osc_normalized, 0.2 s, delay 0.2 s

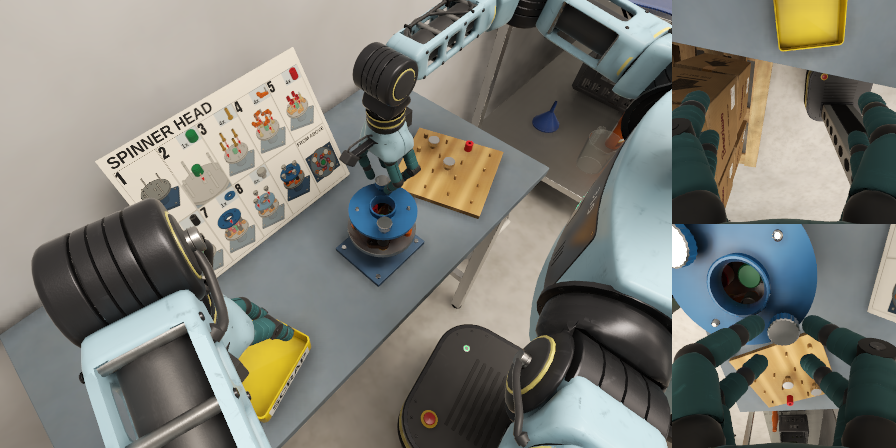R 417 -38 165, -2 -8 -100, 97 -25 0, 28, tips 19 -23 131, 19 22 131, -19 22 131, -19 -22 131. L 351 390 316, 0 0 -100, 0 -100 0, 112, tips 19 66 131, 19 -66 131, -19 -66 131, -19 66 131. Base. Camera 184 406 739, 36 -44 -82, -82 -57 -5

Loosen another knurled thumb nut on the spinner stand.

[-0.027, 0.023, -0.006, 0.001, -0.001, -0.508, 0.49, 0.000, 0.000, 0.000, 0.000, 0.000, 0.000, 0.000, 0.000, 0.000, 0.000, 0.000, 0.000, 0.000, 0.000, 0.000, 0.000, 0.000, 0.000, -1.00, 0.000, 0.000, 0.000, 0.000, 0.000, 0.000, 0.000, 0.000, 0.000, 0.000, 0.000, 0.000, 0.000, 0.000, 0.000]
